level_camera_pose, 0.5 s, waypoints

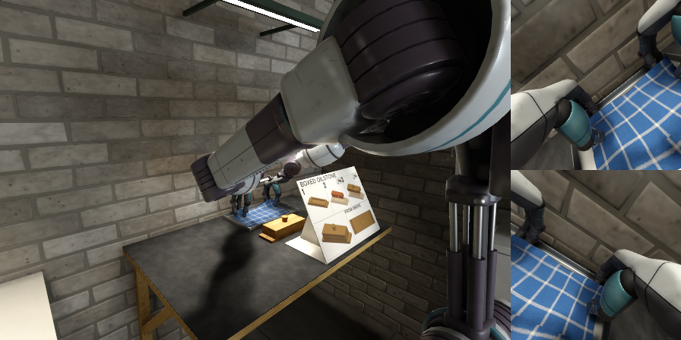R 96 482 1345, -1 100 1, -67 -1 75, 31, tips 22 33 153, 30 84 154, 6 84 154. L -60 483 1208, -2 100 1, 57 2 -82, 30, tips 22 -33 153, 29 -84 155, 6 -82 154. Base. Camera 1317, 0 22 97, 100 -2 0
R524620586499600501433499575031t500500500i500500500m500500500 L485621552498600501557502418030t500500500i500500500m500500500 B500500500

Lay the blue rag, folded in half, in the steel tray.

R525607585499600501433499575033t500499500 L486607551498600501556502418032t500502500i500499500m500497500
